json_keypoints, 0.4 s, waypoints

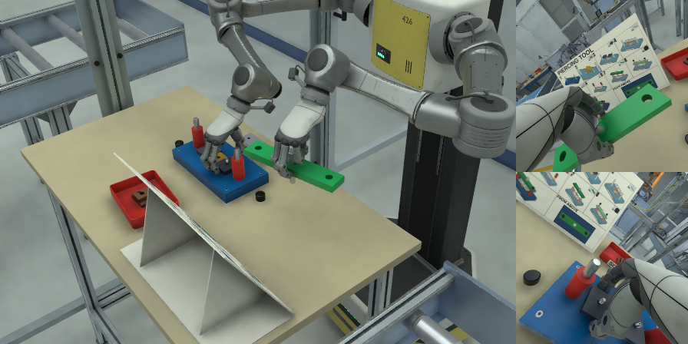R 653 -55 49, 0 1 -100, 100 10 0, 60, tips 12 12 134, 26 87 136, 7 88 136, -12 46 61. L 622 226 197, 0 0 -100, -94 -35 0, 41, tips 14 -21 134, 26 -78 135, 6 -78 135, -11 -47 60. Base. Camera 1211 1151 986, -38 -71 -59, -86 51 -5
{"right": {"points": [653.0, -55.5, 169.2, 613.7, -58.5, 49.1, 692.9, -50.9, 49.3], "thumb": [12.2, 11.8, 133.9], "index": [26.2, 87.4, 135.7], "middle": [7.4, 87.8, 135.6], "ring": [-11.5, 46.3, 61.3]}, "left": {"points": [622.0, 226.0, 316.6, 593.1, 215.8, 196.5, 650.8, 237.1, 196.6], "thumb": [13.7, -20.7, 134.0], "index": [26.3, -78.2, 135.0], "middle": [5.6, -78.5, 135.5], "ring": [-10.7, -47.1, 60.0]}, "base": [0.0, 0.0, 0.000]}

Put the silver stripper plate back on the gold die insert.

{"right": {"points": [639.7, -60.0, 201.0, 600.0, -64.6, 81.0, 679.4, -56.0, 81.0], "thumb": [12.5, 12.4, 133.8], "index": [26.2, 88.5, 135.7], "middle": [7.4, 88.8, 135.6], "ring": [-11.3, 44.6, 70.4]}, "left": {"points": [621.5, 225.2, 319.1, 599.7, 217.6, 199.1, 643.4, 233.7, 199.1], "thumb": [21.7, -64.7, 118.0], "index": [23.3, -55.5, 128.1], "middle": [5.5, -57.1, 127.3], "ring": [-10.7, -46.4, 60.4]}, "base": [-0.1, 0.3, 0.000]}
